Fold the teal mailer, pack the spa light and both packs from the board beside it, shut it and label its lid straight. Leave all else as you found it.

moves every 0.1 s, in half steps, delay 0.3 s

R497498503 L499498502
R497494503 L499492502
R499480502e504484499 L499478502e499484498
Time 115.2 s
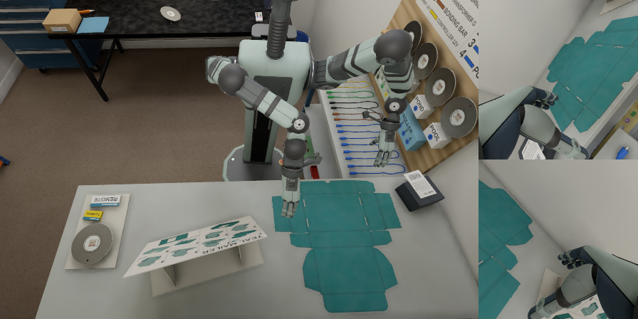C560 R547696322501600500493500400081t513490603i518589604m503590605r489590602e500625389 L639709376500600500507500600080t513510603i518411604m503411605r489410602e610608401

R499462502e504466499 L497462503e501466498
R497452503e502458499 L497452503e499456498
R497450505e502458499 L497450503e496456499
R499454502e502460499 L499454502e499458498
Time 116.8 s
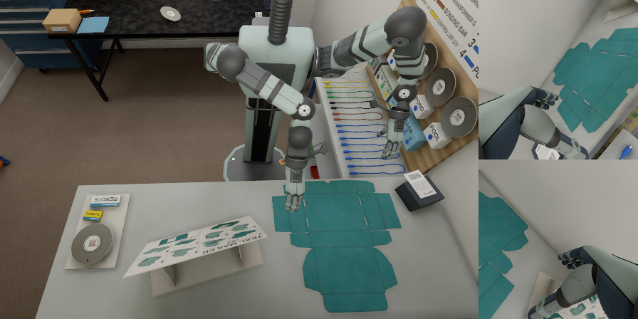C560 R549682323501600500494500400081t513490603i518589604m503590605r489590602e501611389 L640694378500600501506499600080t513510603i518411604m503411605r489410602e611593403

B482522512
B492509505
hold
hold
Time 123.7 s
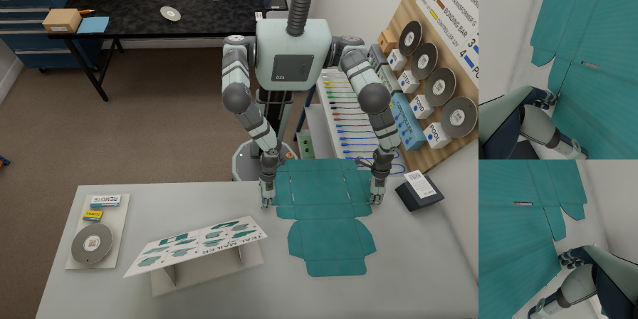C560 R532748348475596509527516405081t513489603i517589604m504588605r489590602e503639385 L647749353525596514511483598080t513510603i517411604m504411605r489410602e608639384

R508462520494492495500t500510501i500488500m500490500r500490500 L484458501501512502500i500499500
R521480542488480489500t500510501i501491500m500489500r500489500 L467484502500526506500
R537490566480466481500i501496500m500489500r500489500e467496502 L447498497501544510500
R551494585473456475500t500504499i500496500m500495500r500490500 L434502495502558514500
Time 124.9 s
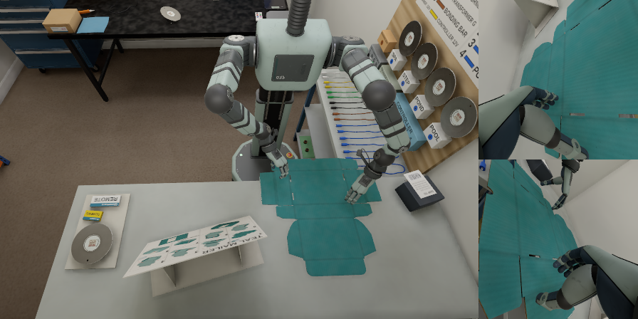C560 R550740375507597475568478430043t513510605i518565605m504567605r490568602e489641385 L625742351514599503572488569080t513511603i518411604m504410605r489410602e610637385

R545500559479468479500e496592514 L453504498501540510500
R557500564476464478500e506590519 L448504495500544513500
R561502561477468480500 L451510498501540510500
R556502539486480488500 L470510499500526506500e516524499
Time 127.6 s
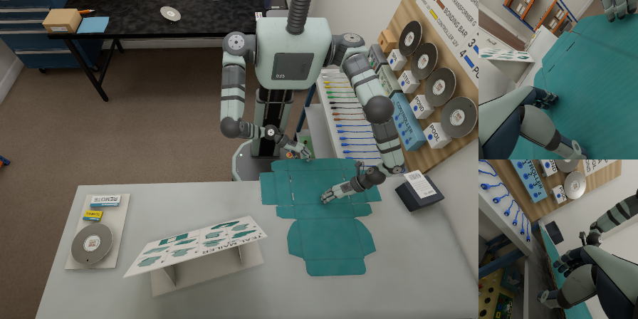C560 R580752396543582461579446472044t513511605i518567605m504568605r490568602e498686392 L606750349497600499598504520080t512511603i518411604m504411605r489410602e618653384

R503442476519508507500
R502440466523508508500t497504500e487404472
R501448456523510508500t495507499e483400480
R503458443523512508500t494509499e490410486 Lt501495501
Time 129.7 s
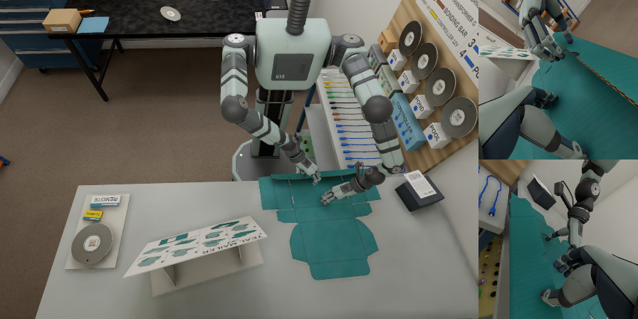C560 R582740366520597484574475437040t510515605i518568605m504568605r490568602e501652383 L606750348498600498598502521080t514509603i518411604m501408605r489410602e617652384

R497476530491486490500t500497500e475498499
R494476548490482486500 Lt497496501m507507503
R481486560489482485500t499499499
R461502564486484488500 Lm506508503
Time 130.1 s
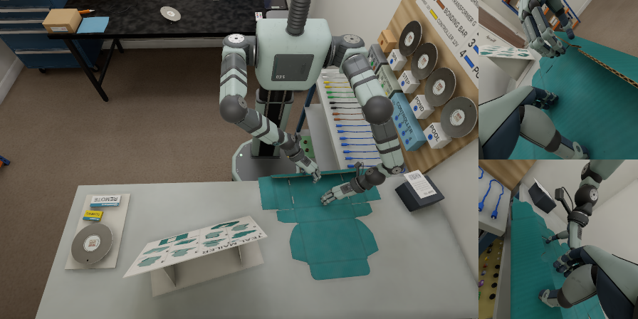C560 R582738368522596483576472441043t513512605i518568605m504568605r490568602e500651384 L606750347498600498598502522080t515509602i518411604m503408605r489410602e617652384

R437514553487492491500 Lt496496501
R410518526495510497500t501500500 Lm506508502
R397516504504524501500e420528520 Lt495496500
R403514496509530501500e420522527 Lm506508502
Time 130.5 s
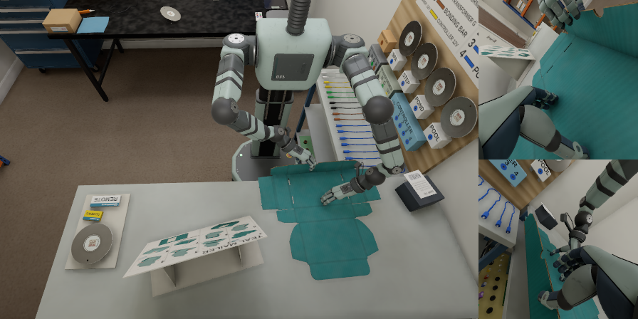C560 R576736381533592478579460454044t512511604i518568605m504568605r490568602e493654384 L606750347498600498597503522080t515510603i518411604m503409605r489410602e617652384

R424510496507526502500e444512521 Lm506508502
R462506499504514501500e472508513 L502524512505504494500m506509502
R492504500e493506504
Re502500499
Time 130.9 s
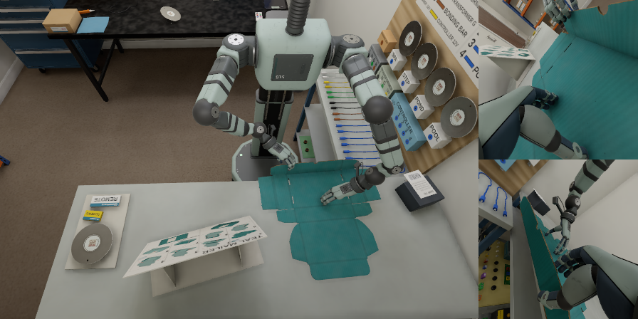C560 R555739382529592475570462439044t513511604i518568605m504568605r490568602e477661388 L606750347498600498597502522080t512509602i518411604m503410605r489410602e617652384

hold
Lm506509503
hold
hold
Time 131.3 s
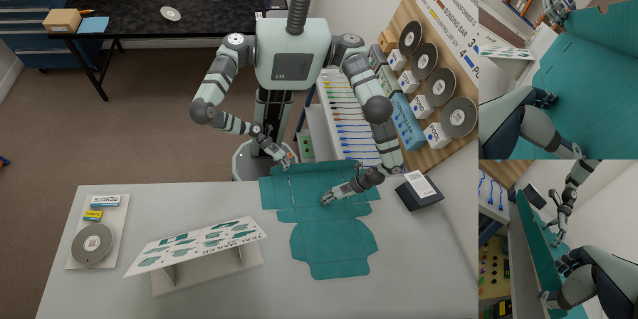C560 R552740382528593475568463436044t513511604i518568605m504568605r490568602e473662390 L606750347498600498598502522080t512509602i518411604m504410605r489410602e617652384

hold
hold
Lm505509502
Lt498497501
hold
Lm504509502
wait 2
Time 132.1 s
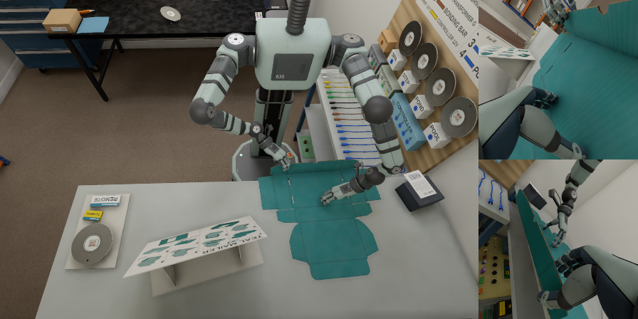C560 R552740382528593475568463436044t513511604i518568605m504568605r490568602e473662390 L605750347498600498598503522080t512509602i518411604m504410605r489410602e617652384

hold
hold
hold
hold
hold
Lt499497500m504508503
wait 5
Lm503510502
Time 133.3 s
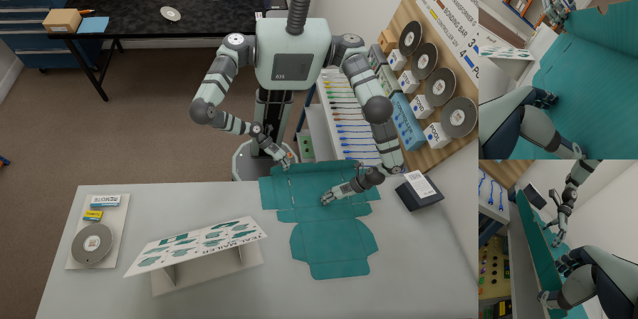C560 R552740382528593475568463436044t513511604i518568605m504568605r490568602e473662390 L606750347498600498598503522080t513509603i518411604m504410605r489410602e617652384

hold
hold
hold
hold
Lt500497501
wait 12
Lm504508503
Lt501497501
hold
hold
hold
hold
Lt501497500m503508502
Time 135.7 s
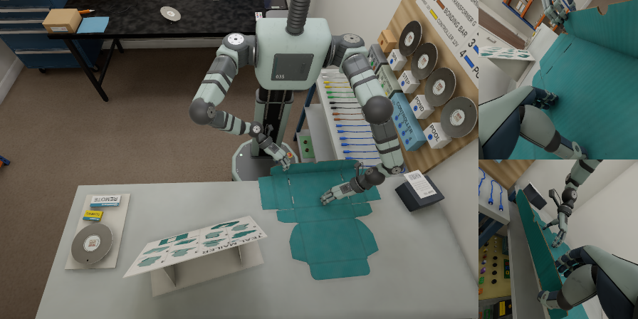C560 R552740382528593475568463436044t513511604i518568605m504568605r490568602e473662390 L605750347498600498598503521080t513509603i518411604m503411605r489410602e617652384

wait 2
R490500482500496500500
R481498464500490500500
R485494452500492500500
R497488449
R513482448500498500500
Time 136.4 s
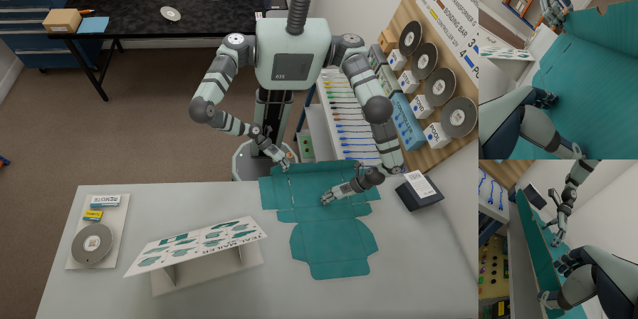C560 R551740379528593475569462438044t513511604i518568605m504568605r490568602e473660390 L606750348498600498598503521080t513509602i518411604m503410605r489410602e617652384

R527480450
R541482458t499501500
R551484470
R557490487
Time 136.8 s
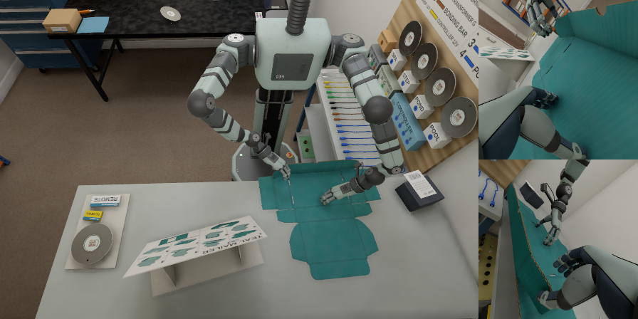C560 R551737368529593476571462441045t513510604i518568605m504568605r490568602e474651389 L605750347498600498598503521080t513509602i518411604m503410605r489410602e617652384

R561494500t500502500
R558500518t500503501
R552506528
R542510533
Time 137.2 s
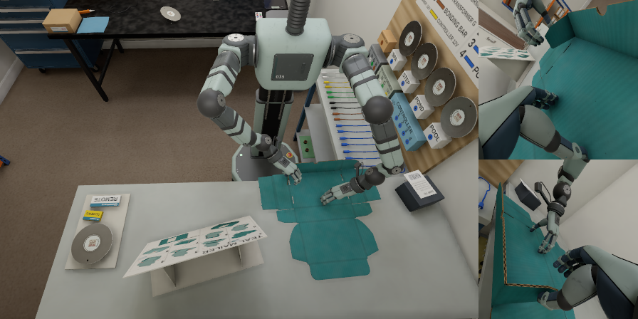C560 R563734363529593476571462441045t512510604i518568605m504568605r490568602e483647386 L605750347498600498598503521080t513509602i518411604m503410605r489410602e617652384

R528512531t501502500
R515508521
Rt502501500 Lt502497501
Rt502500500
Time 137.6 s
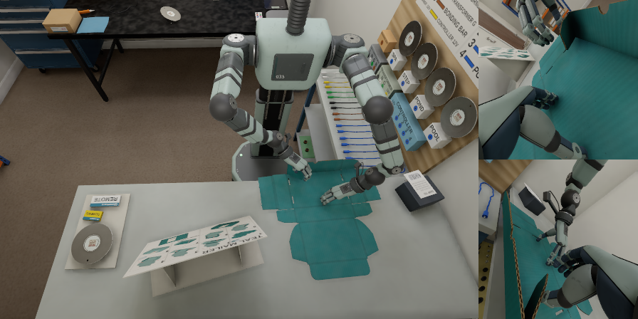C560 R573736369529593476571462440043t511512605i518568605m504568605r490568602e492650384 L605750347498600498598503521080t513509602i518411604m503410605r489410602e617652384

Rt502499499
Lm504509503
hold
Rt501499500
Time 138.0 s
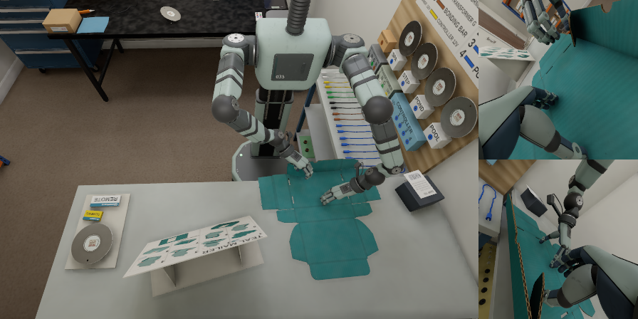C560 R574736370529593476571462440042t512513605i518568605m504568605r490568602e494651384 L605750347498600498598503521080t513509602i518411604m503410605r489410602e617652384

Rt501499500
R496500495t501498500 L502516514m503509502
R486498481 L502490514
R470498470e470494503 L500468515505496494500t501499500
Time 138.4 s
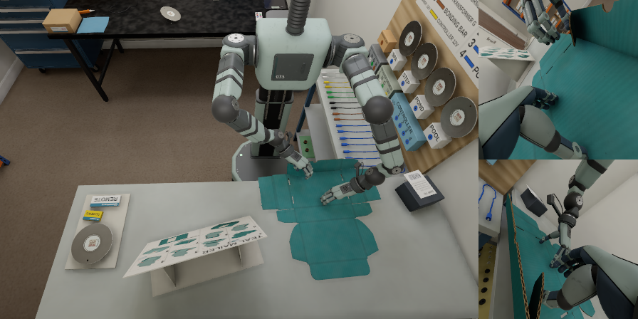C560 R574736370529593476571462441043t513512604i518568605m504568605r490568602e494651384 L605750347498600498598503521080t513509603i518411604m504410605r489410602e617652384

R455502468t501499501 L494468521501480496500t499503500m501503500
R440504475t500500501 L490482535501462498500m498494498
R430496482 L484492551499442498500t499503500m497493498
R426486479502504499500t499501500 L483496560500428500500m497494499
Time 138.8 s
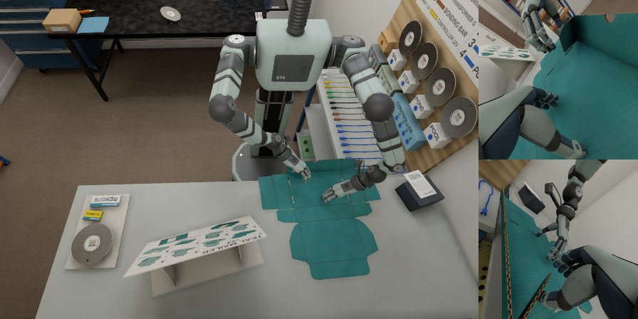C560 R570736365529593476571463440045t513510604i518568605m504568605r490568602e490650384 L606746349499600500597501524079t514507603i518411604m506418607r489410602e615648384

R431472458505516496500 L485496561500426500500
R442460432506526492500 L489498554500436500500
R452460410509536489500 L493504538500458500500
R460468397512542486500e485488507 L496514520500478500500e481510500
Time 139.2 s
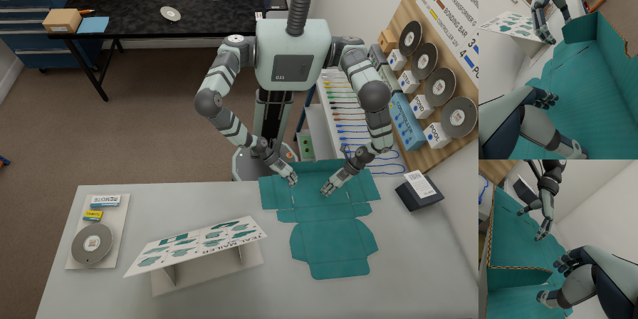C560 R557735360529593476570463439045t513510605i518568605m504568605r490568602e480647387 L603745359500600500580500560080t513510603i518411604m504412606r489410602e607637385

R468492389513548481500e498518499 L500530508
R473516391514550477500 L501536502
R481534403514546477500 L501524502494500500500
R488546426511536480500 L502510506487500498500m500499500
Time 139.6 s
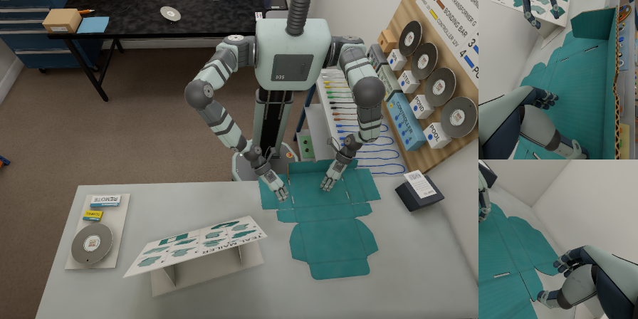C560 R544727339531592475545462419044t513511605i518568605m504568605r490568602e474641390 L601747367500600500555500584080t513510603i518411604m503411606r489410602e602635386

R495554462505520488500 L502508508482500497500
R499556490 L502508508480502496500
R501554504 L503510510480502498500m500499500
R504542505 L502512508483500499500t499499500
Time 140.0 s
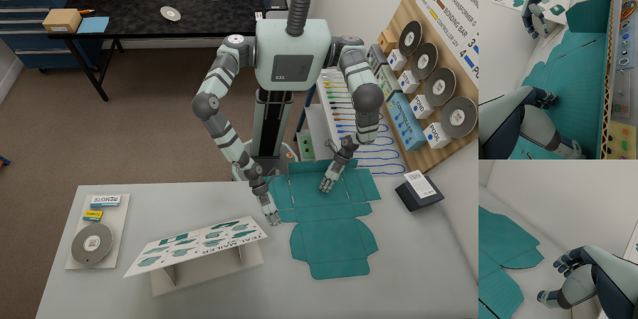C560 R541734320538589473514466407044t513511605i518568605m504568605r490568602e477652388 L601750367500600494554505584080t513511603i518411604m503411605r489410602e603640384

R503522503 L504512505
R502506501
L505512503498502501500
Lm501500500
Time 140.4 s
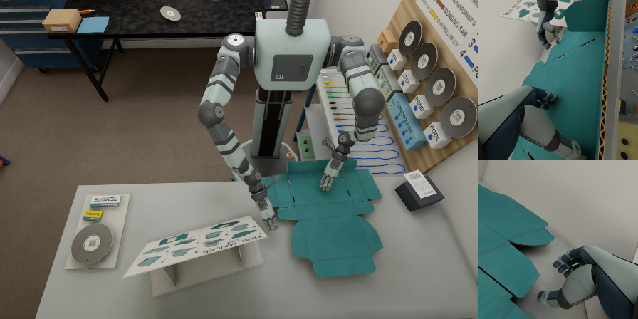C560 R540745319538588473511466407044t513511605i518568605m504568605r490568602e481661387 L601750367503598480554515583080t512511603i518411604m503410605r489410602e606644384

Lt501500500
Lt501499500
hold
R504500501 L502512501t500498500
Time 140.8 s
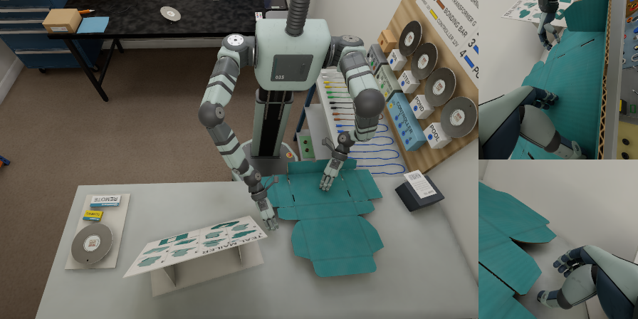C560 R540746319538588473511466407044t513511605i518568605m504568605r490568602e481662387 L601750367503598480554516583080t512510603i518411604m503410605r489410602e607645384

Lt501497500m501501501
Lt501496501m501502501
R502498501
Lt501496501
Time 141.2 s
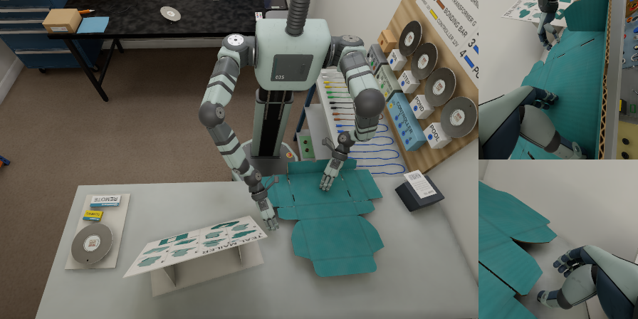C560 R541746319538588473511466407044t513511605i518568605m504568605r490568602e482662387 L601750367503598480554515583080t513510603i518411604m503409605r489410602e607645384

Lm500503501
hold
Lm500504501
hold
R502500499
R511500501 Lm500505501
R520500502
R524500503 Lm501505502
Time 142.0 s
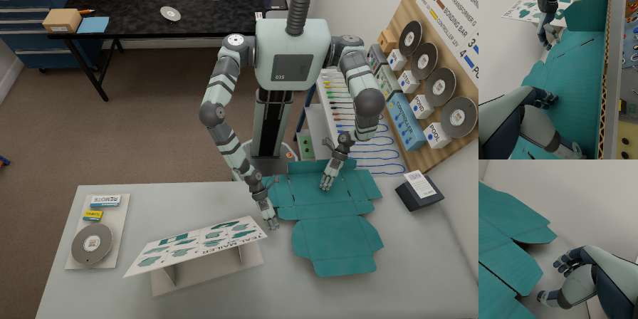C560 R541745319538588472511466407044t513511605i518568605m504568605r490568602e482662387 L601750368503598480554515583080t513510603i518411604m503409605r489410602e607645384

R522500504
R513500502 L502514499504502501500m501506502
R509496501501498502500 L501514498511502503500
R520486502500492506500 L501516498516502504500
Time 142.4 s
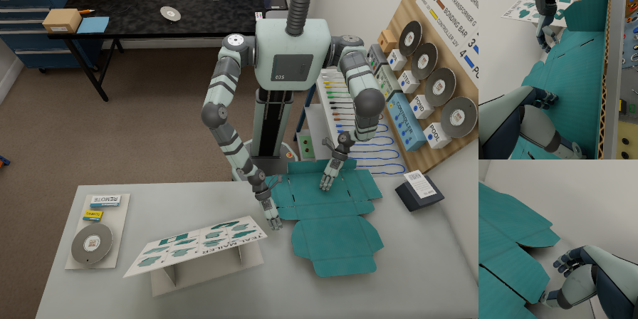C560 R544745320538588472511466407044t513511605i518568605m504568605r490568602e484662386 L601750367503598480554515583080t513510603i518411604m503409605r489410602e607645384

R532476503501486510500t502500500 L501518498518502503500m501506501
R543466504501482510500t504500500 L503518497520500502500
R549460504501482510500e519472494 L504518499520500502500
R554464504502484512500t506500500 L502518501516502504500m501505501
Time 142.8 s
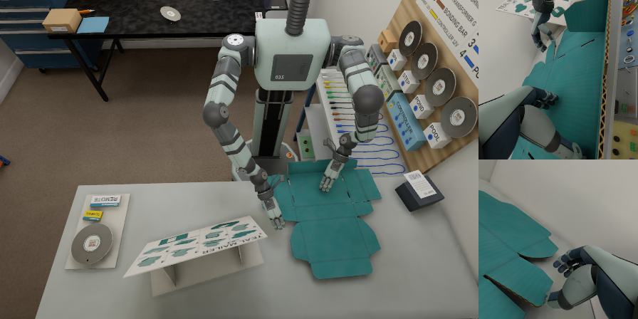C560 R547744320536589474516466407044t509511604i518568605m504568605r490568602e485661386 L601750367502599490554508584080t513511602i518411604m503410606r489410602e605642384

R558472505501486510500 L503520503515502502500t500497501
R560482505501486510500 L504520505513500500500t499502501m500504502
R560490505501484510500 Lt499503500
R560502505499484511500 L502520508510502497500m499503503
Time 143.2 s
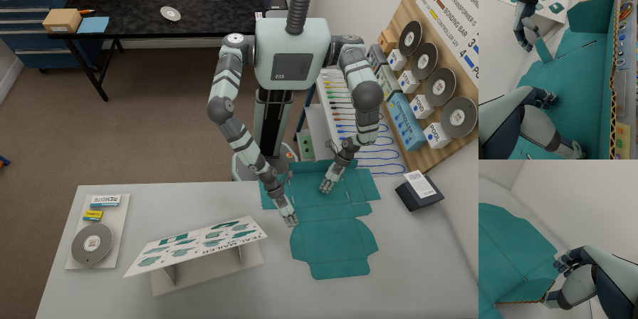C560 R556737321533592479529469410044t513511604i518568605m504568605r490568602e490654384 L601750366500600499554501584080t514507603i518411604m504412604r489410602e603639385

R558514505499486509500t501500500 Lt500503499
R554526506499486509500 Lt500503499
R550534506499484509500t500501500 Lm500502503
R539536503499486509500 Lt500501500m499502504
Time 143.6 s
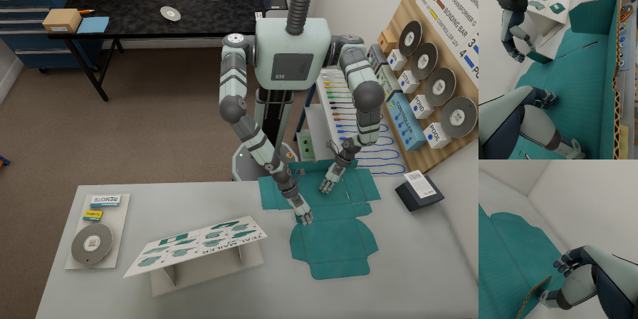C560 R570735322527595482543472414044t514511604i518568605m504568605r490568602e500652384 L601750366498600501554500584080t513509604i518411604m504412604r489410602e604639385

R526532503498490507500 Lm499502504
R511518501t499500501 Lm499501504
R502506499
R499502498500500500500 Lt500499500
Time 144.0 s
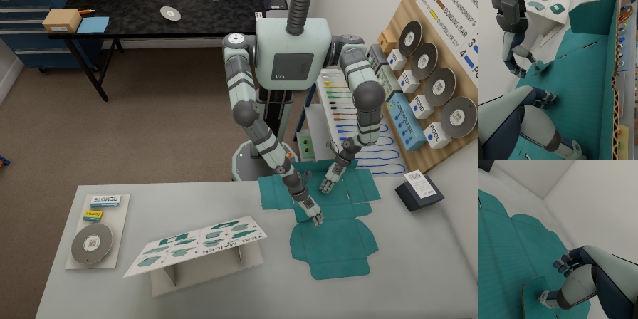C560 R580742323523596484554474420044t514511604i518568605m504568605r490568602e511658384 L601750366498600500554501584080t513512603i518411604m504412605r489410602e604639385

R499502498t499500500 Lm499501502
R495498497 Lm499500502
R484482496501506496500
R469466495502512493500t499500499
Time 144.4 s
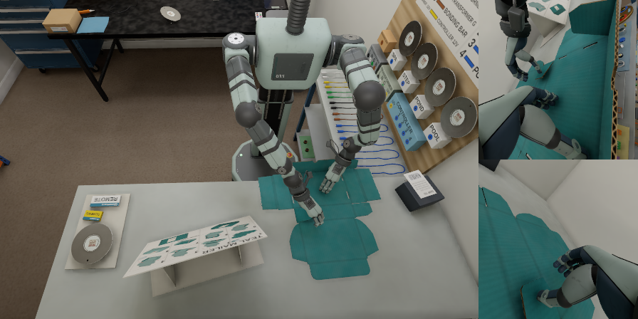C560 R580743324522596484555474421044t513511605i518568605m504568605r490568602e513660385 L601750366498600500554501584080t513511603i518411604m504411606r489410602e604639385

R456462493501516491500
R447462491503518489500 Lm499499501
R437460492503518489500e431472500
R432456496501516489500e430468503
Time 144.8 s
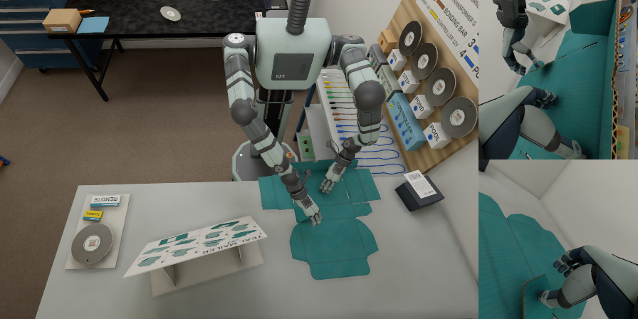C560 R576738323525595483549473417044t513511605i518568605m504568605r490568602e509656384 L601750366498600500554501584080t513510603i518411604m504411606r489410602e604639384

R433462508498508492500e430466509 Lm498499502
R438470530491498499500e435468512
R438482569483484507500e429462520 Lm498498502
R441488602478474511500e426468525
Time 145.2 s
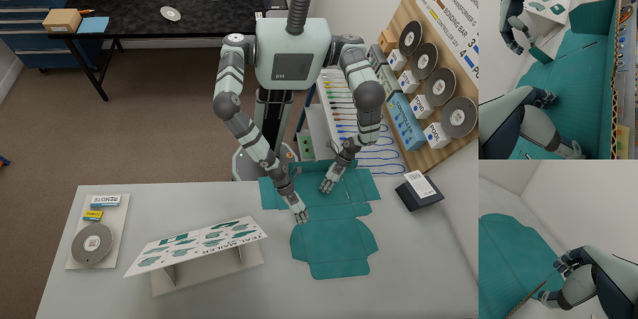C560 R562729322530593480536470412044t512511604i518568605m504568605r490568602e495649384 L601750366498600500554501584080t513510603i518411604m504411605r489410602e604639384

R438498611480472508500e417484530 Lm499498502
R432508607482472503500
R426524606484472496500
R423536603484472495500 Lm499498502
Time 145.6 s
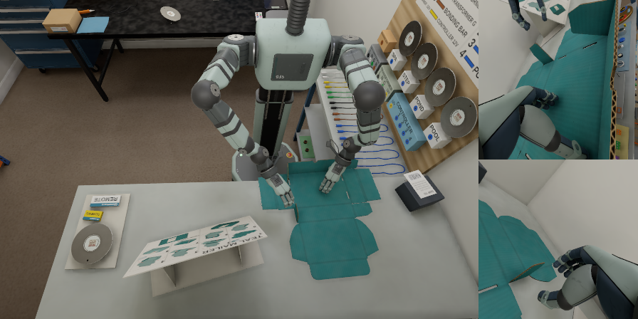C560 R548725339529591472549460422044t512511604i518568605m504568605r490568602e479641388 L601750366498600500554501584080t513510603i518411604m503411605r489410602e604639385

R427546589486476494500
R444554570488482493500
R471568540493488496500
R491578513 Lm500497501
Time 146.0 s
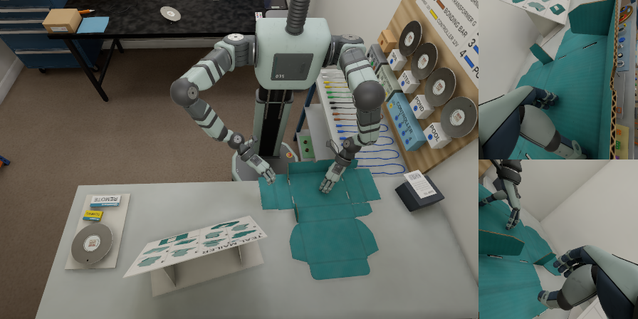C560 R532730362536587467562451439044t512511604i518568605m504568605r490568602e460647396 L601750366498600500554501584080t513510603i518411604m503411605r489410602e604639384

R502576501
R505566496
R517538488
R530514480
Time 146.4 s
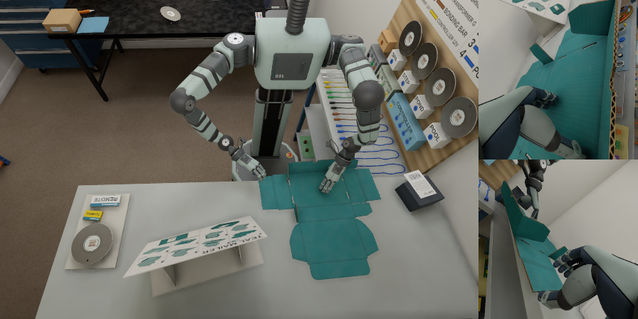C560 R526745369541585466565447446044t512511604i518568605m504568605r490568602e456661400 L601750366498600500554501584080t513510603i518411604m503411605r489410602e604639384

R535502477e519506488
R533502479e514504491 L503522503
R521500485e509504495 Lm499497501
Re505500496
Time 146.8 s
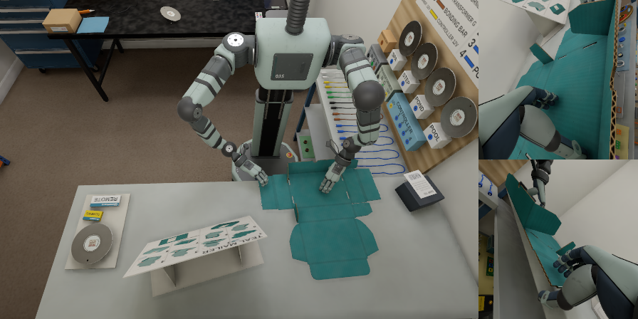C560 R530752367541585466565447446044t512511604i518568605m504568605r490568602e461670399 L601750366498600500554501584080t513510603i518411604m503411605r489410602e604639384

hold
Rt500503501 Lm500497501
hold
Rt500504501
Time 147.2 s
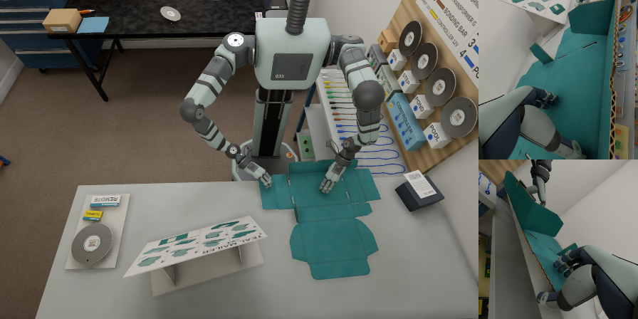C560 R533752365541585466565447445046t513509604i518568605m504568605r490568602e463670397 L601750366498600500554501584080t513510603i518411604m503410605r489410602e604639384

hold
hold
Rt499505500 Lm499497502
hold
Rt499505499
